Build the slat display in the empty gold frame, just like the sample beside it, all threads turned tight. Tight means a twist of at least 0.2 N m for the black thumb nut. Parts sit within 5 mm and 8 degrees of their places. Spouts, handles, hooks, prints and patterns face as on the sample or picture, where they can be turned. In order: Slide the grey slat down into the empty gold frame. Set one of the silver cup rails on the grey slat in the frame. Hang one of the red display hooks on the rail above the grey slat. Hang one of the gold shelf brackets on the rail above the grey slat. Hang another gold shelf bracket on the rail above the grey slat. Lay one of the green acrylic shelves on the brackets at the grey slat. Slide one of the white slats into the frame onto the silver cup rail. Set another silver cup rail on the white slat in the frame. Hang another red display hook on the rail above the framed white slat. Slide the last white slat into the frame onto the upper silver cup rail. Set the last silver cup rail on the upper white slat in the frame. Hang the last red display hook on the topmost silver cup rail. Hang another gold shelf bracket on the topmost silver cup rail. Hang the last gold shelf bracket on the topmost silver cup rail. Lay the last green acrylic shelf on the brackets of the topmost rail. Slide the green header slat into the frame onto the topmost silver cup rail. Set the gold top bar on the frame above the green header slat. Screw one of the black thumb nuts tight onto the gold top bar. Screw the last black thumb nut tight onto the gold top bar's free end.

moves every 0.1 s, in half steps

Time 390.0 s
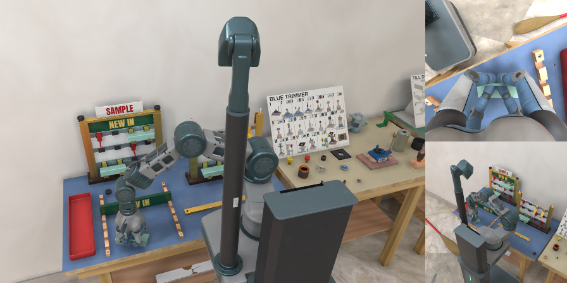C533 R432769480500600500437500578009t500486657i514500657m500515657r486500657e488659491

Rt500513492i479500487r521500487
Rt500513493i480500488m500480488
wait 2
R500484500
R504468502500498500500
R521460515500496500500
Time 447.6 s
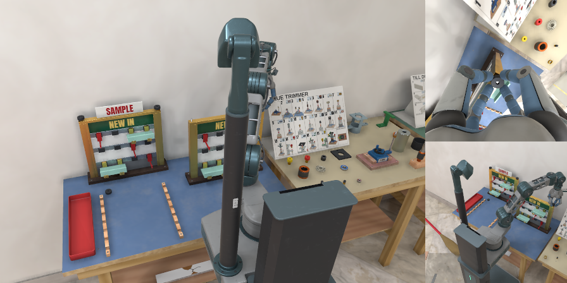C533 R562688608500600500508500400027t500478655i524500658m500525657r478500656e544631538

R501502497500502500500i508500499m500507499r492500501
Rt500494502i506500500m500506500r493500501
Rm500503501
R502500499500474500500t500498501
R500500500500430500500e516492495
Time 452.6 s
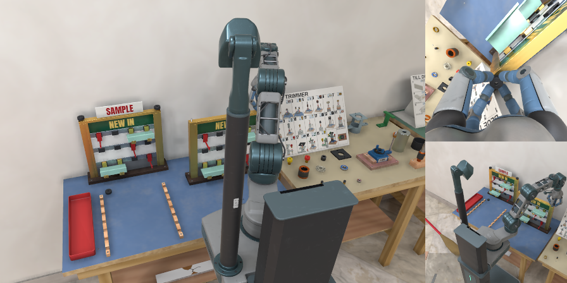C533 R563689607500600500477500597021t500480656i521500656m500520656r481500655e556627536

R497496502500612500500
R495496503503612501500
R495496503503612501500
R495496503500612500500
R496496505500612500500
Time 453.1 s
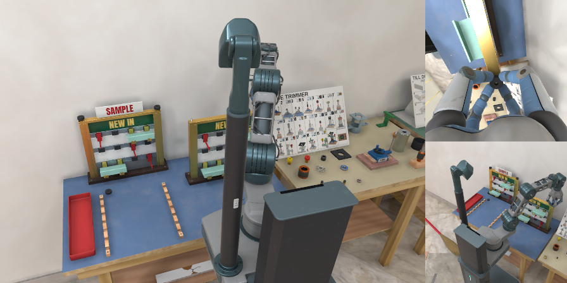C533 R563689607500600500572500569021t500480656i521500656m500520656r481500655e553627536

R496496505502614499500
R498496504503614501500
R498496504503612501500
R498496504500612500500
R498496504500612500500
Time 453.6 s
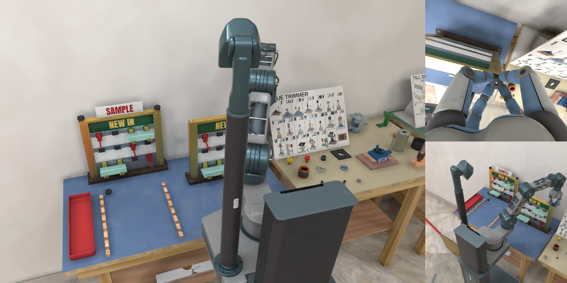C533 R563689607500600500596500472021t500480656i521500656m500520656r481500655e549628537

R498496504503612501500e491502501
R498496504503612501500
R498496504502614499500t500509496i484500493m500484492r514500493
R499496503500614500500t500499500i499500500m500499500r499500500e492504503
R499496503500588500500t500498500i502500500m500502500r498500500
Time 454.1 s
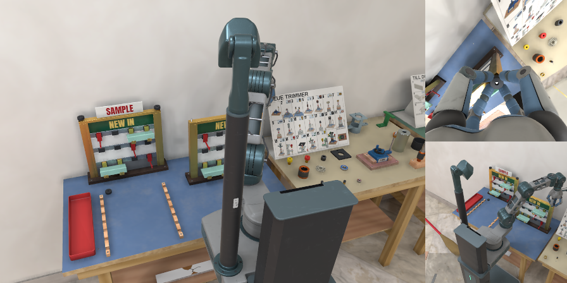C533 R563689607500600500525500403023t500480656i522500657m500521657r480500656e546629537

R499496503500544500500t500496500i504500499m500504500r496500500
Rt500490500i510500499m500510499r490500500
Rt500490501i511500500m500511499r489500501
Rt500492501i507500501m500509500
R502502499500478500500t500496501i503500501m500504501r495500501
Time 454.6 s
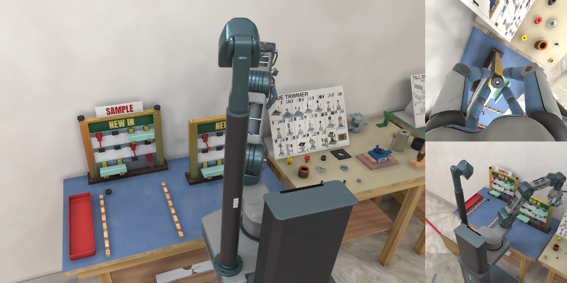C533 R563688608500600500505500400045t500469657i533500656m500533657r469500657e546629538

R500500500500436500500i501500501
R500500500500402500500
R500500500500388500500
R500500500500386500500
R500500500500388500500
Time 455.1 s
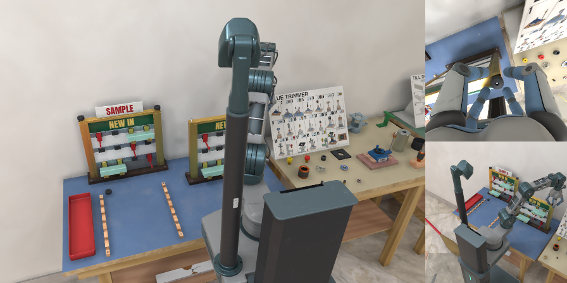C533 R562688608500600500578500437048t500467657i534500657m500534658r467500657e548629537

R502500499500388500500
R502500499500388500500
R500500500500388500500e512496497
R500500500499388498500
R502500499499388498500
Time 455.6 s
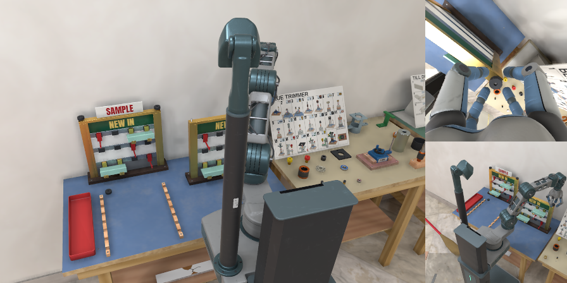C533 R563688608500600500594500534048t500467657i534500657m500534658r467500657e550628537

R499500498500386500500
R500500500500386500500
R500500500500388500500e517496497
R500500500500388500500
R500500500500388500500
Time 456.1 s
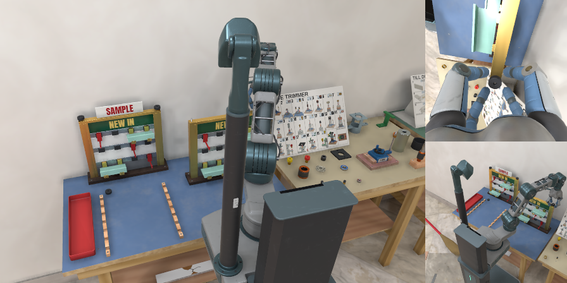C533 R563689608500600500517500598048t500467657i534500657m500534658r467500657e554627536

R500500500500388500500
R500500500499388498500
R500500500499388498500
R500500500500386500500
R500500500500386500500
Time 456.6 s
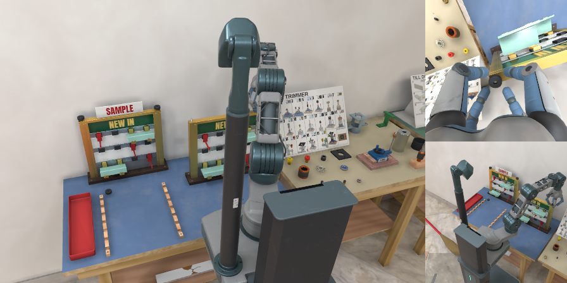C533 R563689608501600500431501572048t500467657i534500657m500534658r467500657e557627536

R500498500500388500500
R500500500500388500500
R500500500500388500500
R502500499500388500500
R500498500500388500500
